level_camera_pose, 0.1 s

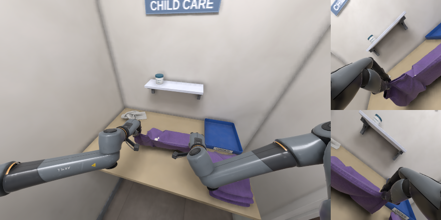R 145 506 379, 10 92 37, 24 -38 89, 0, tips 15 40 124, 24 50 125, 6 51 126, -13 48 121. L -150 461 425, 2 92 39, -24 39 -89, 0, tips 16 -40 124, 24 -53 126, 6 -48 125, -13 -48 121. Base. Head -4 36. Camera 655, 0 59 81, 100 0 0
R536626345510592537524462589000t500500500i500500500m500500500r500500500 L462615356502592539476539411000t500500500i500500500m500500500r500500500 B500500500 E500500

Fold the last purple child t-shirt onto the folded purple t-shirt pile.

R535630342509592538524461589000t508541476i498475487m500484491r499500500 L462619353502592540476539411000t508458476i498528486m500513492 E501501
